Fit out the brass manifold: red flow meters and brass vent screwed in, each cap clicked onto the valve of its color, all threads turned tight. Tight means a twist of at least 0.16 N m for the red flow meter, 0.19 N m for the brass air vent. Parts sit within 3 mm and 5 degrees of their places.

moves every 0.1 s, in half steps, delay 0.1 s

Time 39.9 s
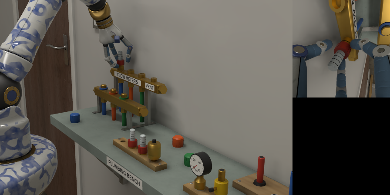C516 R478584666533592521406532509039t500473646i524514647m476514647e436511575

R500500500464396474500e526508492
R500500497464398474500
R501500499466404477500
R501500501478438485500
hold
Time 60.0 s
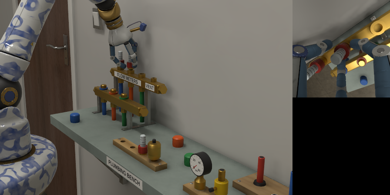C516 R488582650533592521451535421038t500473646i524513647m477513647e436504564

hold
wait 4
R500504500t500504501i494497500m505497500
R500504500501502501500
R500502500503506503500t500505500i494497499m505497499
R500500500504510501500t500506499i494497499m505497499
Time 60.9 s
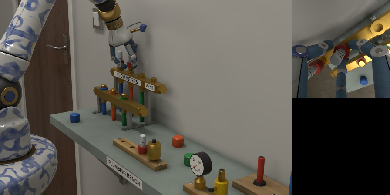C516 R488583650533592521450536421031t500476647i520511647m480512647e436504564

R500500500507522504500t500506500i499500500m501500500
R500500500514538509500t500505500
R500500500524564516500t500503498i493497497m505496497
R500500500532588522500t500507496i486494493m511492494e480498511
R500502500535598525500t500512494i480491490m517489491
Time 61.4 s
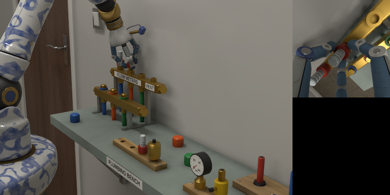C516 R488583650533592521427539444026t500481647i520510647m482511647e434504565

R499500501535600525500t500512494
R499500501536602526500t500512494i481494491m515491492
R499500501538604525500i480495492
R500500503538604525500
R500500503538602525500i481496493m516490491
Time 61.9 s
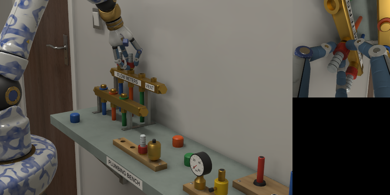C516 R488583650532592521410523538023t500481646i519507645m483510647e429504567

R501502504538602525500
R500502506539602523500i480497493m517489490
R500500506539602523500
R500502506541602525500t500510496i479498492m517488489
R501502507538602525500
